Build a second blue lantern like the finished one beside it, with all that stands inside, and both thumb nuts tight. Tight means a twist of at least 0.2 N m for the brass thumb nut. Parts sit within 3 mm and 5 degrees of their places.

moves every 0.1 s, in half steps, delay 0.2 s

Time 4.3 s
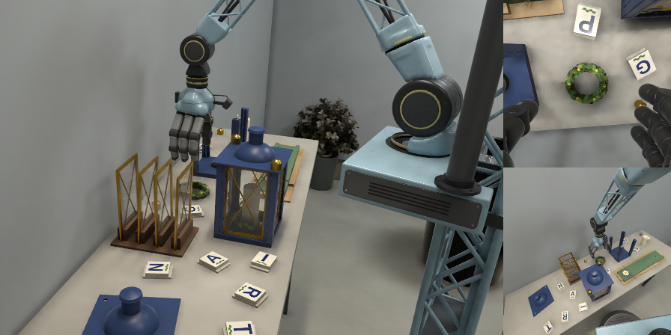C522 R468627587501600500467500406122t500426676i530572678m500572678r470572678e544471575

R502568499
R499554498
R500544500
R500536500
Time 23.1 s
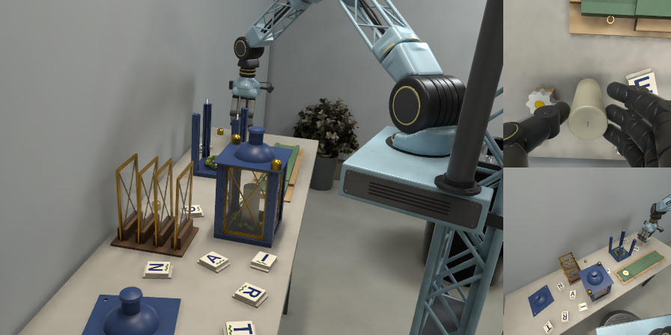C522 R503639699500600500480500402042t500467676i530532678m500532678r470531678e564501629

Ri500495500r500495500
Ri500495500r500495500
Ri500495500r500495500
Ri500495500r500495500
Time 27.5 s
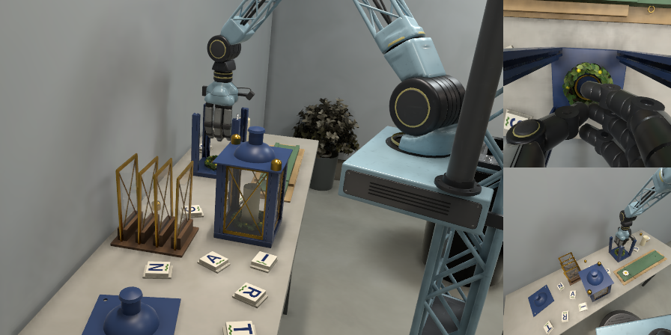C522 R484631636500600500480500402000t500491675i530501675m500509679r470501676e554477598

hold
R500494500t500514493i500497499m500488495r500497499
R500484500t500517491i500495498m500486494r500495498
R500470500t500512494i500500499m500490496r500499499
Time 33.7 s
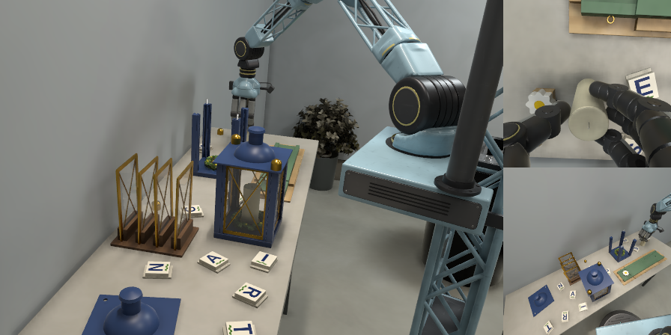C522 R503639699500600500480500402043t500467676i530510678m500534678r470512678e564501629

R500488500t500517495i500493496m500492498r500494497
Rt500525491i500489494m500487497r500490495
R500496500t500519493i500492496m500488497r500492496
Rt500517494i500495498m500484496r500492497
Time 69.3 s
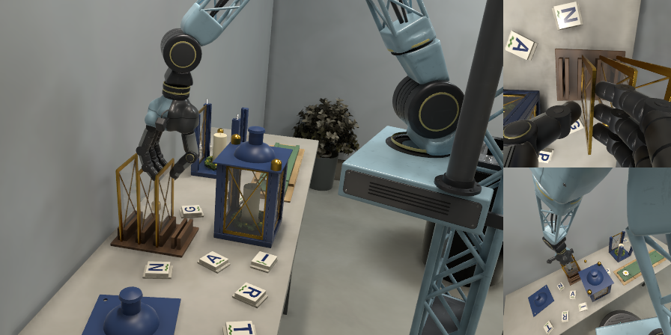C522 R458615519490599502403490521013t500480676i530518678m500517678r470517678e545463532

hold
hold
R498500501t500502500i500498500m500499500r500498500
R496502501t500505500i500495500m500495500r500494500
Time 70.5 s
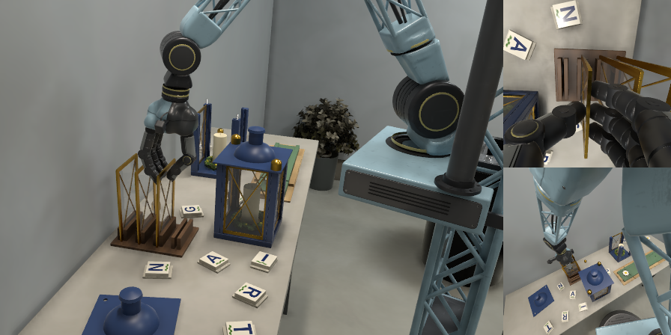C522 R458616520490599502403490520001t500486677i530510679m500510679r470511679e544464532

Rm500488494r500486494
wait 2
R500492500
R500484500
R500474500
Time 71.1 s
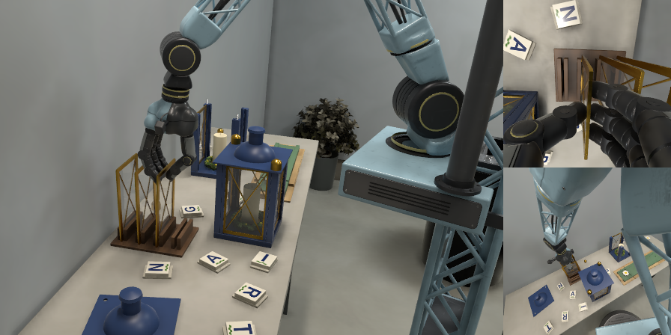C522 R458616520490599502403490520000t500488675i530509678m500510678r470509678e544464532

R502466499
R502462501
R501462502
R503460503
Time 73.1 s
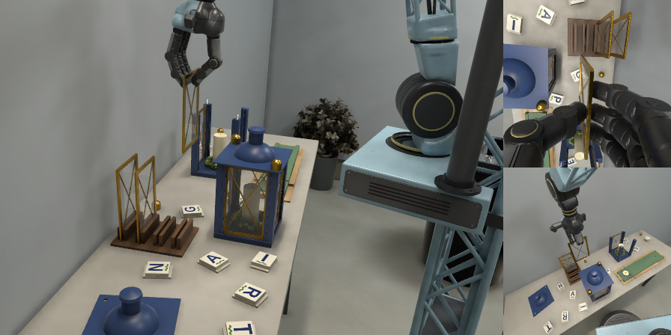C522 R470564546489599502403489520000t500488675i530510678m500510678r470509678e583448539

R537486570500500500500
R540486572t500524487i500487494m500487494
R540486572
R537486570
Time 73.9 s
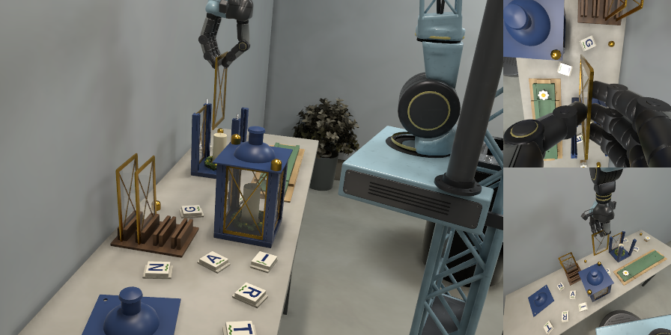C522 R486558577489599501403489520000t500488675i530509678m500510678r470509678e595446541

R526494576
R523498579
R519502580
R517504580
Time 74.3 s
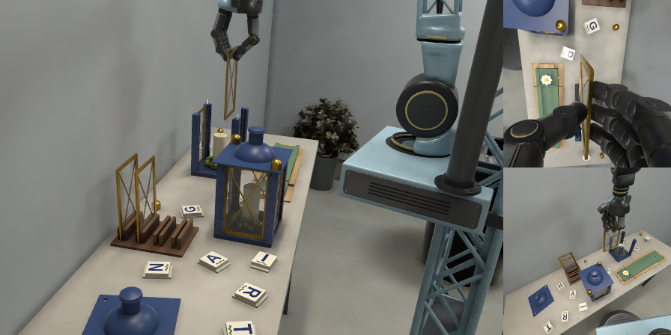C522 R492557593490599501403490520000t500488675i530509678m500510678r470509678e595446543

R515502581
R518502582
R517502580
R516500575
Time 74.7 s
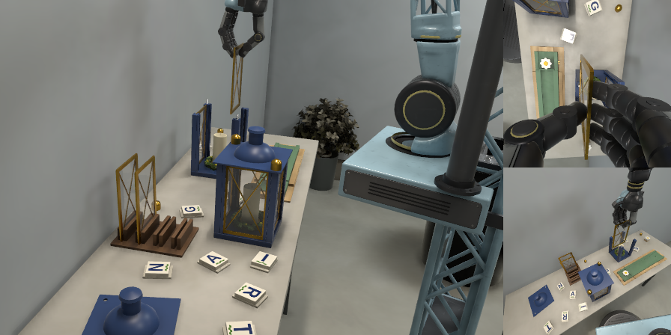C522 R496557611490599501403490520000t500488675i530509678m500510678r470509678e591447547

R513502565
R511506551
R509512539
R506520519
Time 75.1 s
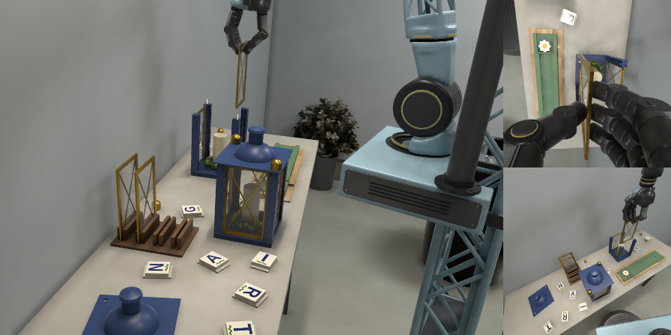C522 R499558627490599500403490520000t500488675i530509678m500510678r470509678e585448553

R503526503
R501524498
R500516500
R500508500
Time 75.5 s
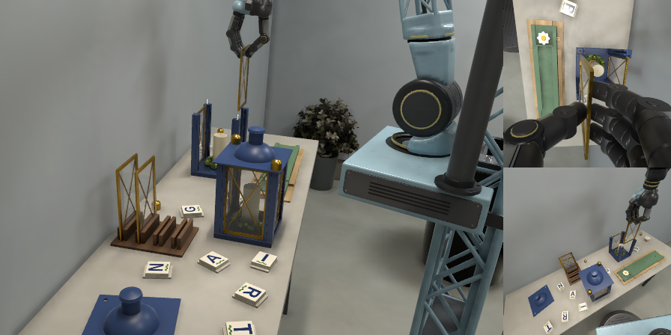C522 R500562632490599501403490520000t500488675i530509678m500510678r470509678e583449555

hold
hold
hold
R500500500
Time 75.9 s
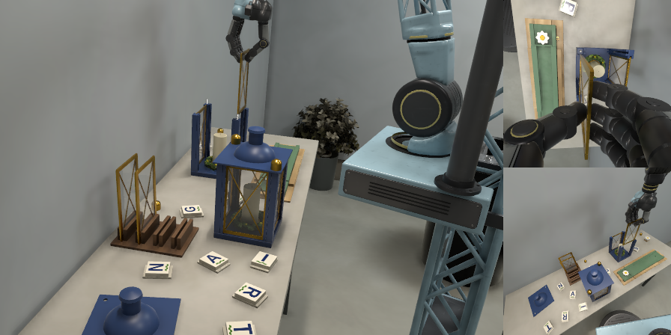C522 R500565632490599501403490520000t500488675i530509678m500510678r470509678e582450556

R502502499
R502506499502498499500
R502506501
R500504500
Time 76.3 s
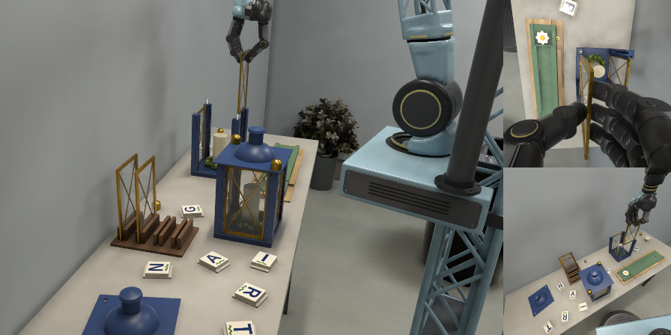C522 R500565632490599501403490520000t500488675i530509678m500510678r470509678e582450556

R500504500
R500506500
R500506500
R500504500
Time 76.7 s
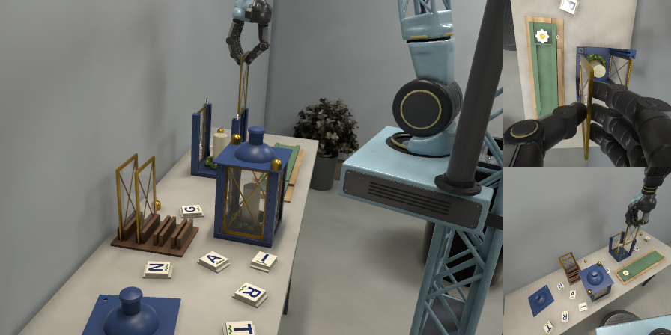C522 R500567632490599502402490519000t500488675i530509678m500510678r470509678e582450556

R500504500
R500506500
R500508500
R500512500
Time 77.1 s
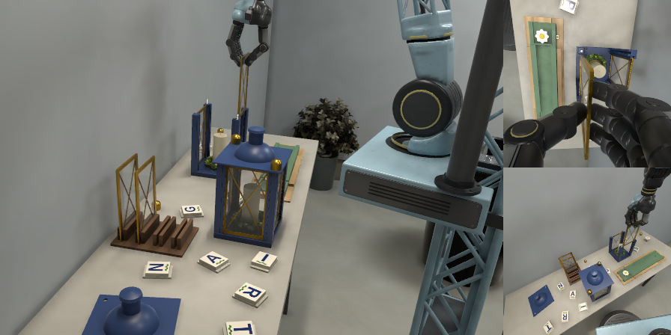C522 R500568632490599502402490519000t500488675i530509678m500510678r470509678e581450556

R502514499
R502514499
R502510499
R500504500
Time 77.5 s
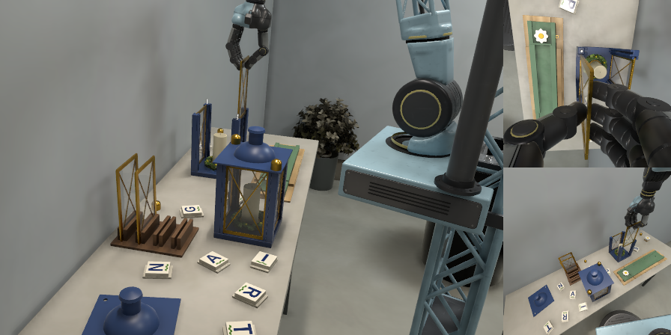C522 R500571632490599502402490519000t500488675i530509678m500510678r470509678e580450557

hold
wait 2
R500506500
R500516500
R500528500
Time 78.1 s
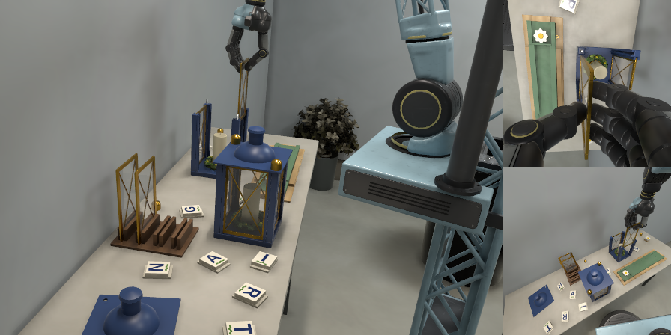C522 R500572632490599502402490519000t500488675i530509678m500510678r470509678e580450557

R502540499
R502550499
R501556502e472510512
R499556502
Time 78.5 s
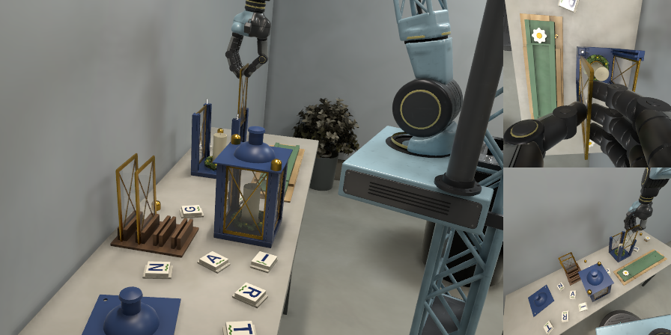C522 R500578632490599502402490520000t500488675i530509678m500510678r470509678e578451559

R499556498
R501558498
R502558499
R500560500
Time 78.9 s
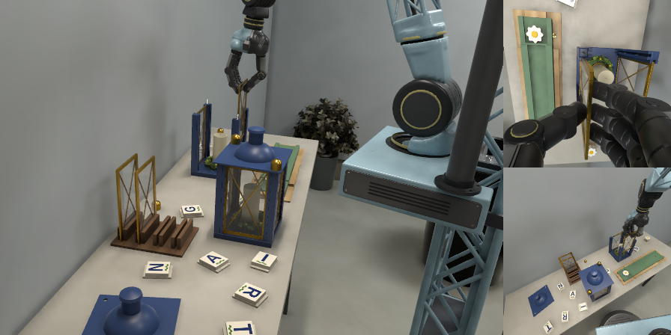C522 R500590632490600502402490520000t500488675i530509678m500509678r470509678e571454562

R500558500501500502500
R500552500
R502546499
R500534500
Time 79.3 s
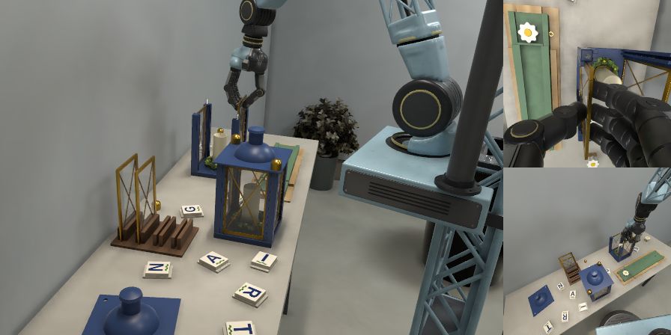C522 R500603632490599502402490519000t500488675i530509678m500509678r470509678e566457567

R500522500
R500514500
R500512500
R500510500
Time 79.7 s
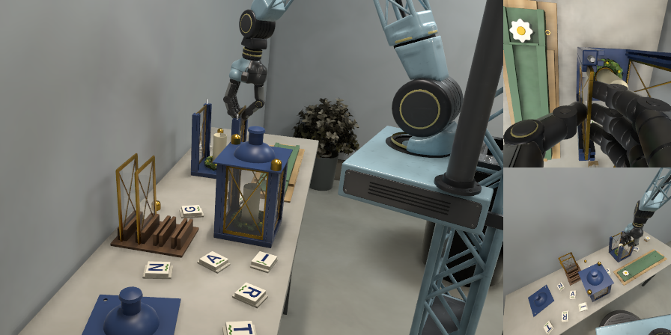C522 R500611632490599502402490519000t500488675i530509678m500509678r470509678e562460571

R500508500
R500504500
hold
hold
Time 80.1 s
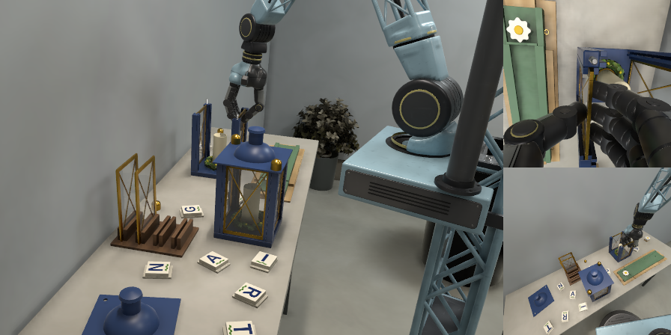C522 R500614632490599502402489519000t500488675i530509678m500509678r470509678e561461572

R500500500t500518491i500490495m500490495r500489495
Rt500506498i500497499m500496499r500496499
Rt500499500i500501500m500501500r500501500
hold
Rt500499500i500501500m500501500r500501500
hold
Rt500498499i500503499m500503499r500503499
Rt500493499i500506499m500507499r500508499
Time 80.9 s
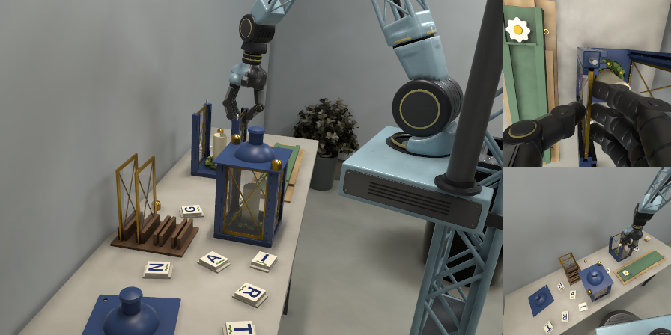C522 R500614632490599502402489519002t500486676i530511678m500511678r470511679e560461572

Rt500492499i500506500m500507500
Rt500494500i500505501
Rt500498501r500502501
hold
hold
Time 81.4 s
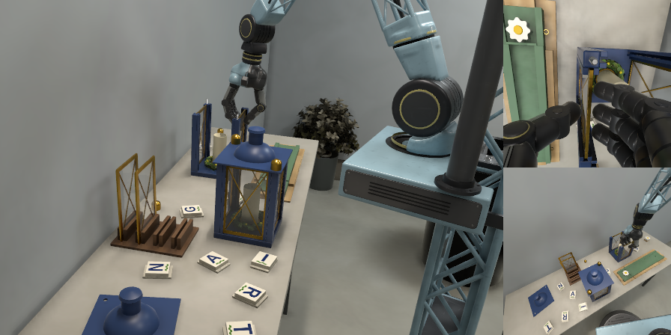C522 R500614632489599502402489519015t500479675i530517678m500518678r470518678e560461572

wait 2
R502494499
R502486499
R502472499
R502462499
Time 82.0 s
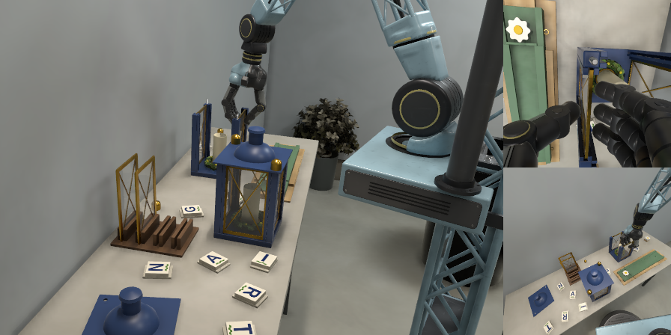C522 R500614632490599502402489519016t500479676i530518678m500518678r470519679e561461572

R501454496
R497450490
R486446475
R479450458
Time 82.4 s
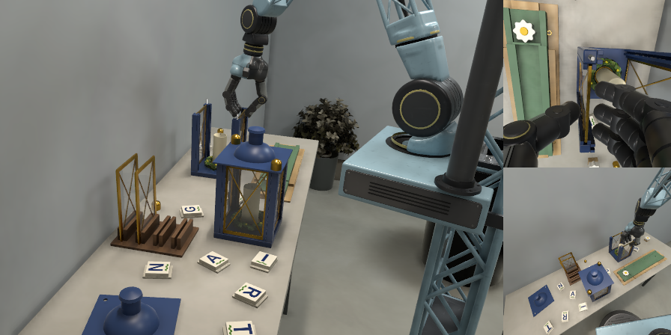C522 R501606632489599502402489519016t500479676i530518678m500518678r470519679e565458568

R470468440
R462488426
R458500421
R457502419
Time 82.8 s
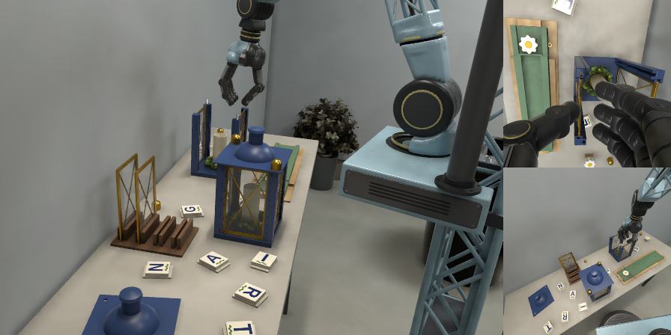C522 R497596623489599502403489519016t500479676i530518678m500518678r470519679e570454561

R460502420
R460500420
R460500420
R460500420
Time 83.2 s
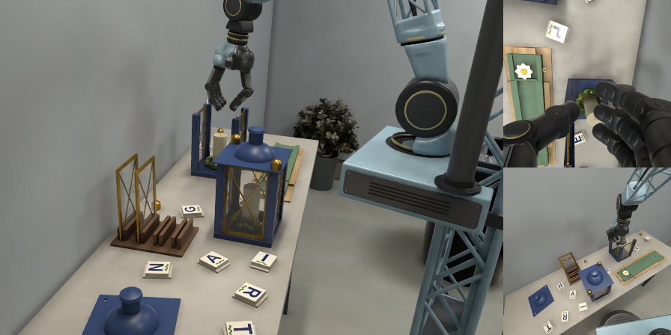C522 R488597606490599502402489519016t500479676i530518678m500518678r470519679e569453555

R459500418
R457500417m500499500r500499500
R457500419e481504470
R458500421
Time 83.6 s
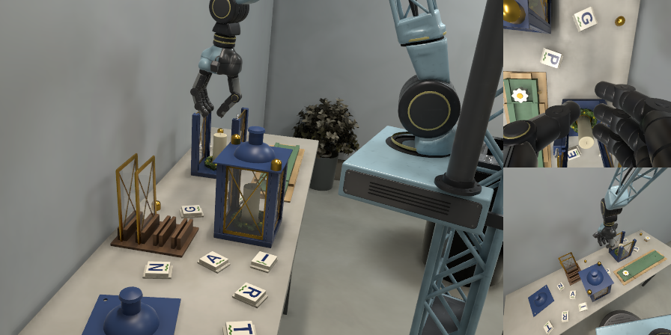C522 R479597588490599502402489519016t500479676i530518678m500518678r470519679e567453549

R460502420
R460502420
R460502420
R462502419
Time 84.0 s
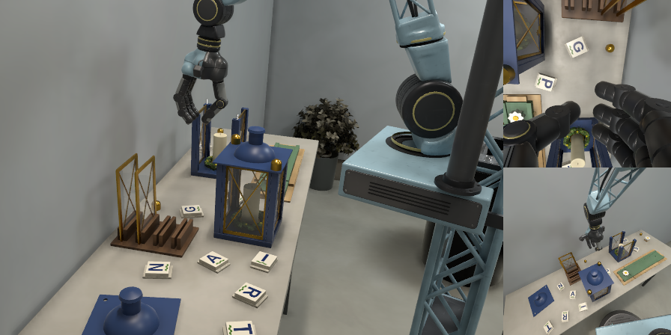C522 R470597571490599502402489520015t500479676i530518678m500518678r470518679e563454543

R462502419
R460500420t500501500i500499500
R459502418
R457500419500502500500
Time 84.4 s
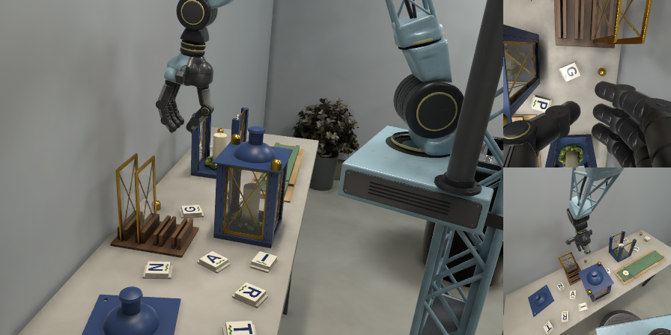C522 R462597553490599502403489520015t500479676i530518678m500518678r470518679e558456538

R460500420
R460500422
R462506426
R467516437
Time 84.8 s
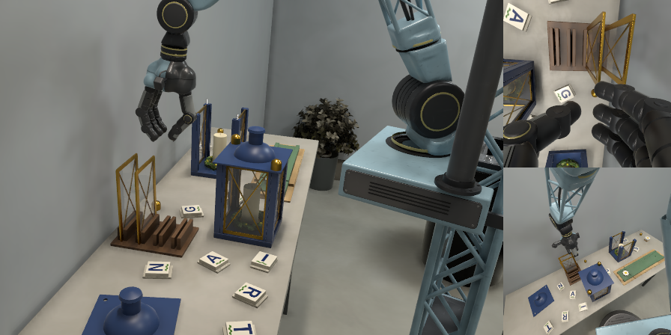C522 R453597535490600503403490521014t500480676i530517678m500518678r470518679e552459531

R478530461
R489538484
R497532497
R500520500
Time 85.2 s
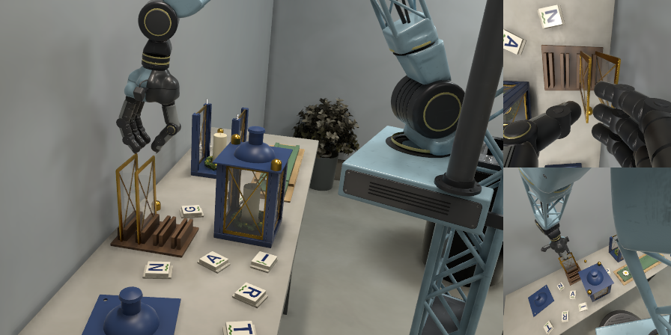C522 R446601522490600503403490520014t500480676i530517678m500518678r470518679e546463526

hold
hold
R500500500
hold
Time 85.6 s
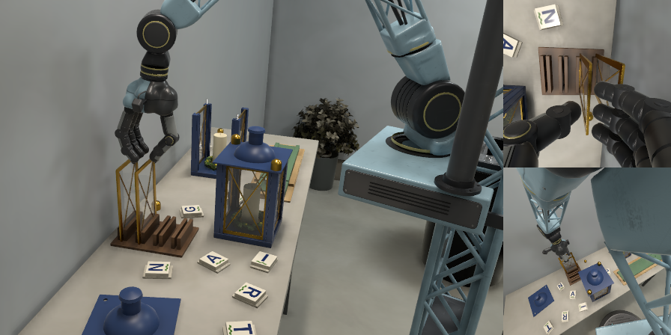C522 R446606522490599502403490520014t500480676i530517678m500518678r470518679e543464526

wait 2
R500504500
R498512501
R498520501
R498522501
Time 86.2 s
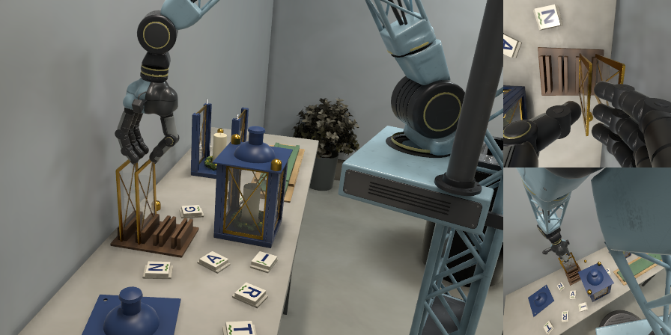C522 R446606522490599502403490520014t500480676i530517678m500518678r470518679e543464526

R500522500
R502518501
R506516500
R508512500
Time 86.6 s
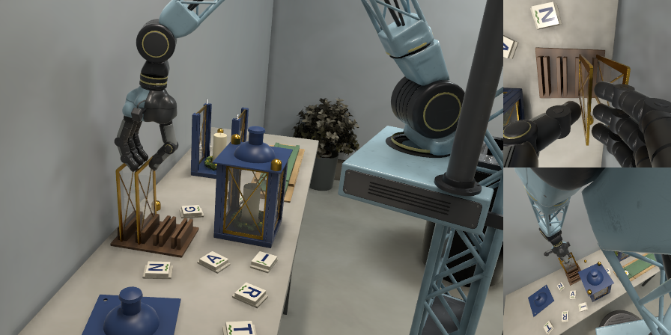C522 R446611522490599502403490520014t500480676i530517678m500518678r470518679e540466525

R508512498
R506514498
R504514499
R502510501
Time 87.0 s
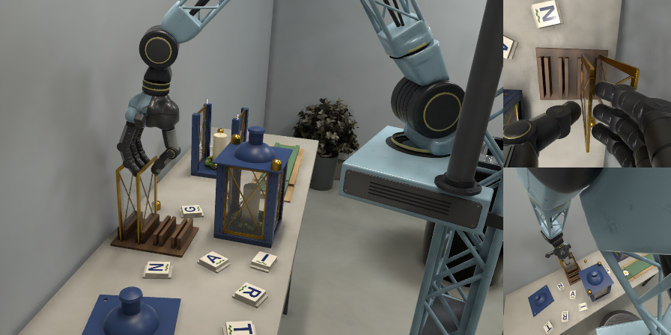C522 R447614522490599502403490520014t500480676i530517678m500518678r470518679e539467525

R501506502
hold
hold
hold
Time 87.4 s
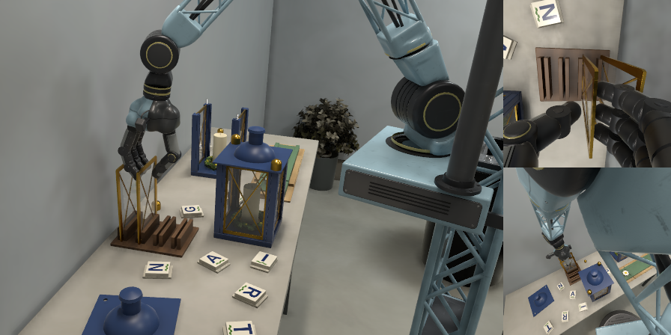C522 R447616522490599502403490520014t500480676i530517678m500518678r470518679e538468525

R498498501t500502500i500498500m500499500r500497500
R496500501t500506500i500495500m500496500r500494500
Ri500495500
Rt500506500i500495500m500496500r500494499
Rt500506500i500495500m500495500r500494499
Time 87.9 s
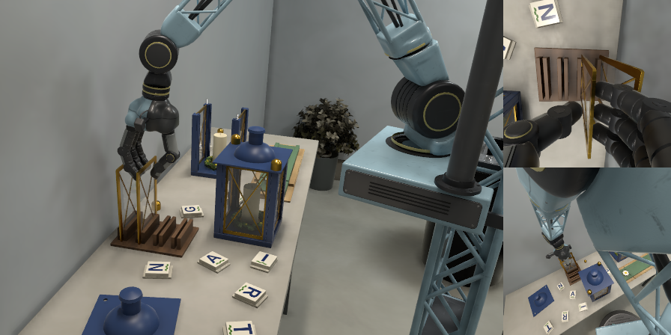C522 R447616522490599502403490520010t500483676i530515678m500516678r470515679e538468525

Rt500506500i500495500r500494500
Rt500500499i500498500m500495501r500499500
R500500500t500500499i500500499m500499500
Rt500512495i500494497m500496498r500494497
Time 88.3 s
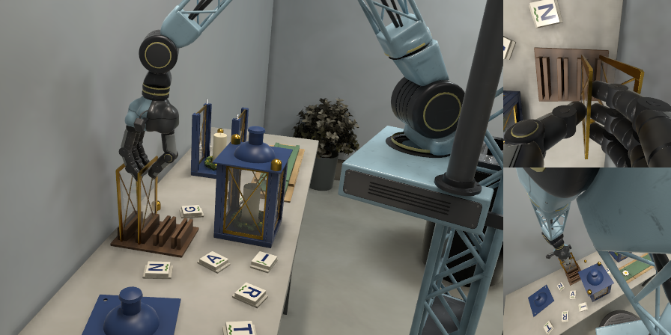C522 R447616522490599502403490520001t500487677i530511679m500511678r470511679e538468525

Rt500522490i500489495m500492495r500489495
Rt500529485i500485494m500487494r500485493
Rr500484493
Rt500526486m500487494
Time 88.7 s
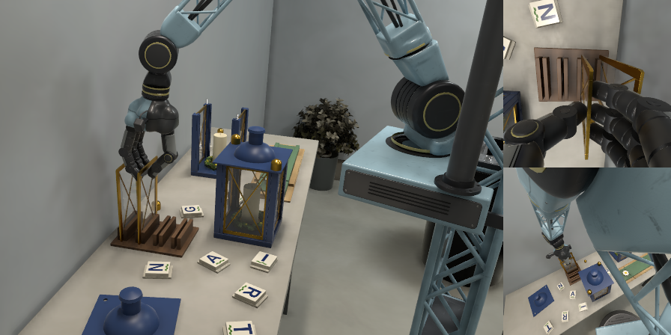C522 R447616522490599502403490520000t500489676i530510678m500510678r470510678e538468525

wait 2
R500492500
R500484500
R502474499
R502466499
R500462500
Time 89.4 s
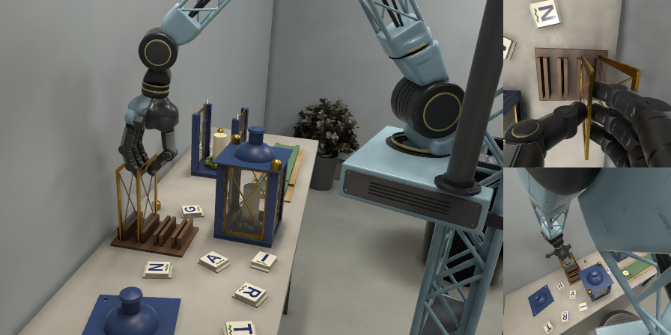C522 R447614522490599502403490520000t500489676i530510678m500510678r470510678e539467525

R501462502
R504460505
R505454511
R506442515
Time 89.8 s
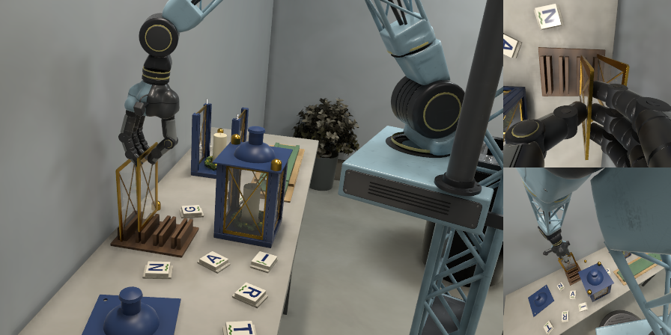C522 R447606522490599502403490520000t500489676i530510678m500510678r470510678e543464526

R510434520
R511426522
R511422524
R512422526
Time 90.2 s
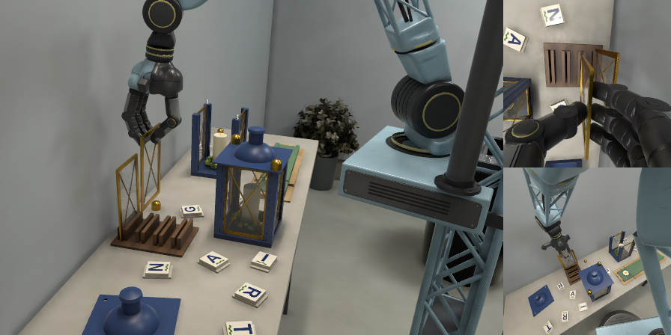C522 R449594525490599502403489520000t500489676i530510678m500510678r470510678e550460528

R512424528
R514426533
R516432541499498498500
R518446547499488498500
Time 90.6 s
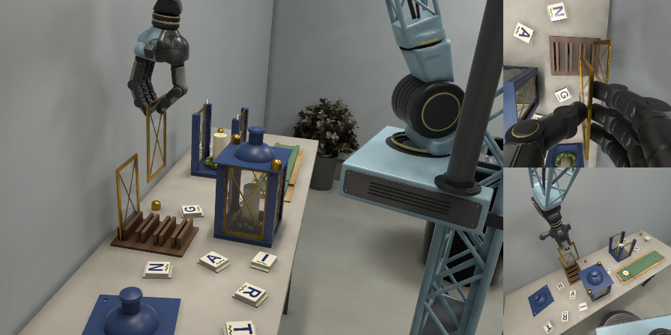C522 R451577531489599502403489520000t500489676i530510678m500510678r470510678e560455531

R517460549500478500500
R518470553500470500500
R521476556500466500500
R522482560500466500500
